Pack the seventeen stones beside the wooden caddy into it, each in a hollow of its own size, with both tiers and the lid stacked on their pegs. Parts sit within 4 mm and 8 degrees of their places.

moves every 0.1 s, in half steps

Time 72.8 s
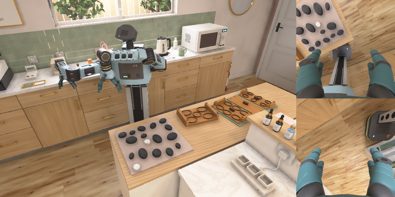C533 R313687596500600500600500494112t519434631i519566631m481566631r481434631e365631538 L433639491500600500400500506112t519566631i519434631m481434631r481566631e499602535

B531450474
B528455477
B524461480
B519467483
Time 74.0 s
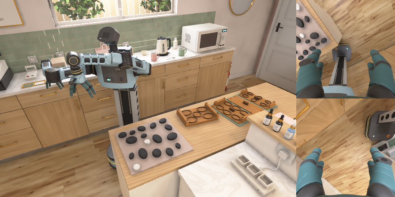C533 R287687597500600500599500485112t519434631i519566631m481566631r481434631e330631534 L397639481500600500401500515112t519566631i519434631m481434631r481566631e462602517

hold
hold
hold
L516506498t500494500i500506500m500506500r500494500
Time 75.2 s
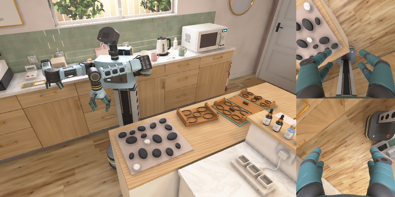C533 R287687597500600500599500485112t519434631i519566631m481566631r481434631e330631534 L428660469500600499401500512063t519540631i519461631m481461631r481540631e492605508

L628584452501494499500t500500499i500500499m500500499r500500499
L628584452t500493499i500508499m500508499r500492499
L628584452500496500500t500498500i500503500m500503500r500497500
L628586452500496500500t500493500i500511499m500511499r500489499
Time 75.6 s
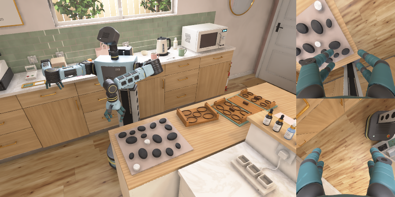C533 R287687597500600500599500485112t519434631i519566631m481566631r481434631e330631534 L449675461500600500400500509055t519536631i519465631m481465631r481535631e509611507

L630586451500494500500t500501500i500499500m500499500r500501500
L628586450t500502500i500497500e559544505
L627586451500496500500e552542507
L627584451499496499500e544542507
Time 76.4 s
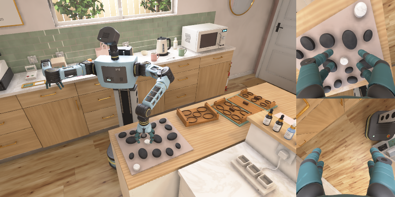C533 R287687597500600500599500485112t519434631i519566631m481566631r481434631e330631534 L493705444499600501400499503057t519537631i519463631m481464631r481536631e526627509

L610572457497496500500
L590560465
L566546473497498500500
L538530484
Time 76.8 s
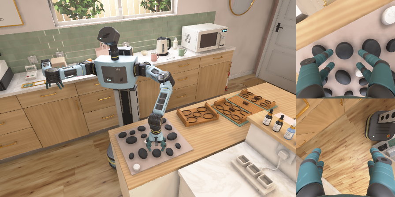C533 R287687597500600500599500485112t519434631i519566631m481566631r481434631e330631534 L508715438499600501400499502057t519537631i519463631m481464631r481536631e527635509

L520516491
hold
hold
hold
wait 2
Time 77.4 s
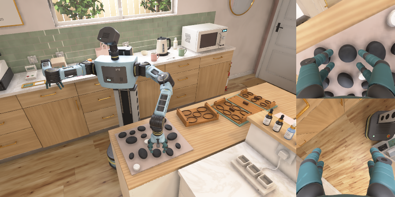C533 R287687597500600500599500485112t519434631i519566631m481566631r481434631e330631534 L509717438500600500400500502057t519537631i519463631m481464631r481536631e527636508

hold
L500498503
hold
L501498504
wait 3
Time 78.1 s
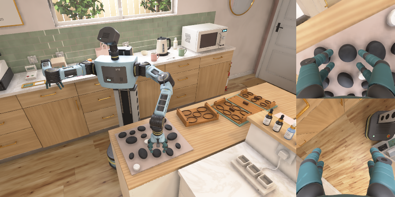C533 R287687597500600500599500485112t519434631i519566631m481566631r481434631e330631534 L509717438500600500400500502057t519537631i519463631m481464631r481536631e527636508

L497508503
L493518504
L492532506
L493540504500498500500
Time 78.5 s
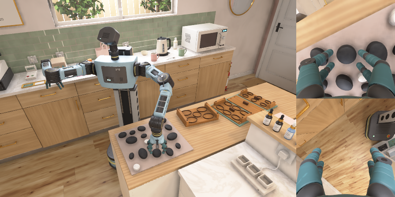C533 R287687597500600500599500485112t519434631i519566631m481566631r481434631e330631534 L508720438500600500400500502057t519537631i519463631m481464631r481536631e526637508

L496538504
L499528504
L500514503
Lt500494500i500506500m500506500r500494500
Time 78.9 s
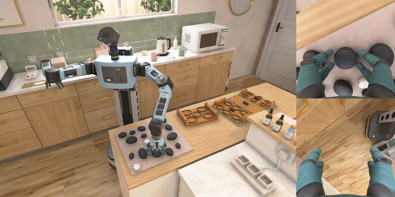C533 R287687597500600500599500485112t519434631i519566631m481566631r481434631e330631534 L508725438500600500400500501057t519536631i519463631m481464631r481536631e525640507

Lt500498500i500502500m500502500r500498500
Lt500494499i500510499m500510499r500490499
L501498501t500495500i500505500m500505500r500495500
Li500505500m500505500r500495500
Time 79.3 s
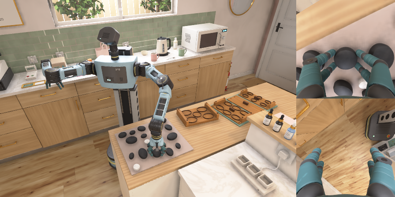C533 R287687597500600500599500485112t519434631i519566631m481566631r481434631e330631534 L508725438500600500400500501046t519531631i519469631m481470631r481530631e525640507

Lt500498500i500504500m500503500r500496500
L500496503t500492498i500514497m500513497r500487497
L500484503t500486497i500522494m500521494r500478494
L501468504t500485496i500524493m500523493r500477493
L507446510
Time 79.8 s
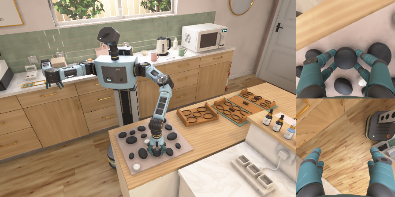C533 R287687597500600500599500485112t519434631i519566631m481566631r481434631e330631534 L508722438500600500400500501043t519529630i519471631m481472631r481528631e526639508

L519432521
L544440546
L567456572
L590474597e601496588
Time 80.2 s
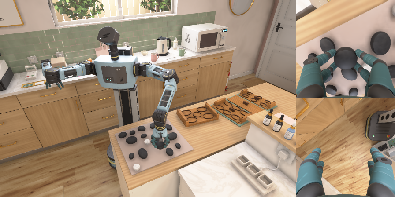C533 R287687597500600500599500485112t519434631i519566631m481566631r481434631e330631534 L515713446500600499400500501042t519529630i519471631m481472631r481527631e535633515

L601480611501498499500e605516610
L610484617e597526621
L611484618
L611484621503498500500
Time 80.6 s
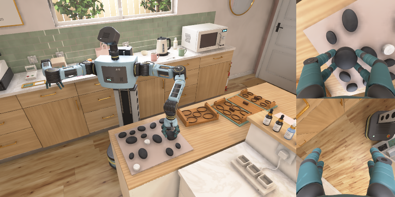C533 R287687597500600500599500485112t519434631i519566631m481566631r481434631e330631534 L533710466500600499400500500042t519529630i519471631m481472631r481527631e552636535

L608484621
L611484621
L611486621503498500500
L611488621e508550631
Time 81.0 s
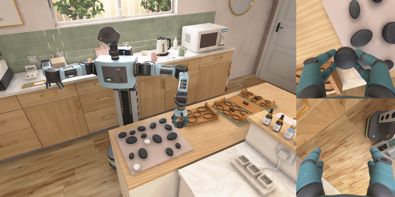C533 R287687597500600500599500485112t519434631i519566631m481566631r481434631e330631534 L552707486500600499400500499042t519529630i519471631m481472631r481527631e560644560

L611490621e497544623
L611494621501498499500e487540616
L611498621e481530605
L610506622e475526596
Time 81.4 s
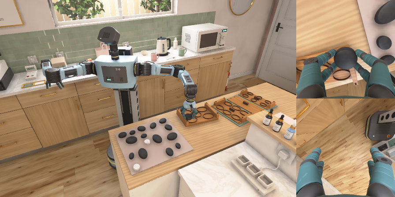C533 R287687597500600500599500485112t519434631i519566631m481566631r481434631e330631534 L570707507500600499400500498042t519529630i519471631m481472631r481527631e558652581

L610512622503498500500e475516582
L603520615e476510567
L596526605501498499500e479506552
L576530583e485506535
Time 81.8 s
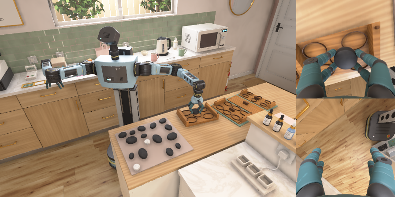C533 R287687597500600500599500485112t519434631i519566631m481566631r481434631e330631534 L587710525499600499400499497042t519529630i519471631m481472631r481527631e553654593

L556532560
L531526537
L516516518
hold
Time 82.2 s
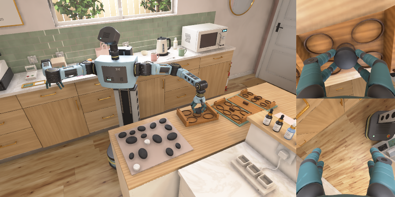C533 R287687597500600500599500485112t519434631i519566631m481566631r481434631e330631534 L593715532500600500400500497042t519529630i519471631m481472631r481527631e552655596

hold
hold
L499498501
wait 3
L497508503
L496518504
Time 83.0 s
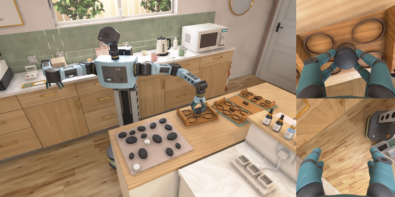C533 R287687597500600500599500485112t519434631i519566631m481566631r481434631e330631534 L593715532500600500400500497042t519529630i519471631m481472631r481527631e552655596

L494528506
L497530506
L499524504
L500516503
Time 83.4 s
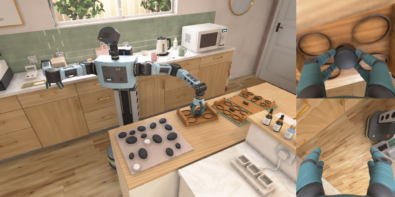C533 R287687597500600500599500485112t519434631i519566631m481566631r481434631e330631534 L592720532500600500400500497042t519529630i519471631m481472631r481527631e552656597

L499506501
L499502501t499490498i501518495m501516496r501484496
Lt500497499i500506499m500506499r500495499
Lt500501500i500499500m500499500r500501500
Lt500503500i500497500m500497500r500503500
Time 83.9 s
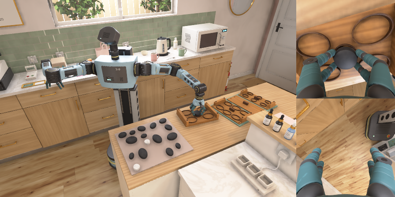C533 R287687597500600500599500485112t519434631i519566631m481566631r481434631e330631534 L592721532500600500400500497046t519531630i519469631m481470631r481529631e552656597

Lt500505500i500495500m500495500r500505500
Lt500506500i500495500m500494500r500507500
Lt500503500
Li500499500
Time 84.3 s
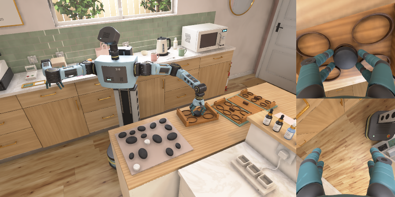C533 R287687597500600500599500485112t519434631i519566631m481566631r481434631e330631534 L592721532500600500400500497056t519536630i519464631m481465631r481534631e552656597

hold
hold
L499484501t500500501r500503501e500506497
L497468500t500502501i500498500m500498500r500505501
L490448493500498500500
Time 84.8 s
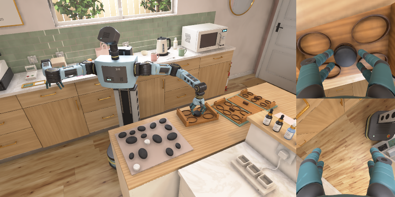C533 R287687597500600500599500485112t519434631i519566631m481566631r481434631e330631534 L592718532500600500400500497057t519537631i519464631m481464631r481537631e551656597

L479436482r500502500
L452442458501496501500e510490484
L423458436501494501500e513498473
L399476414501492501500e518500456
